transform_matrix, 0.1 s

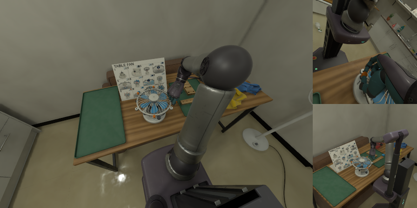R 371 -104 195, -2 2 -100, -62 78 3, 4, tips 18 33 107, 19 59 108, 7 45 63, -10 43 56, -22 42 50. Base. Camera 13 131 708, 59 -18 -79, -30 -95 0
matrix: -0.783 -0.622 -0.022 0.371 -0.622 0.783 0.022 -0.104 0.004 0.031 -1.000 0.195; gripper: 0.004; thumb: 0.018 0.033 0.107; index: 0.019 0.059 0.108; middle: 0.007 0.045 0.063; ring: -0.010 0.043 0.056; little: -0.022 0.042 0.050
base: 0.000 0.000 0.000

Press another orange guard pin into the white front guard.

matrix: -0.720 -0.694 -0.022 0.360 -0.694 0.719 0.024 -0.075 -0.001 0.033 -0.999 0.193; gripper: 0.000; thumb: 0.018 0.039 0.103; index: 0.020 0.050 0.104; middle: 0.007 0.045 0.062
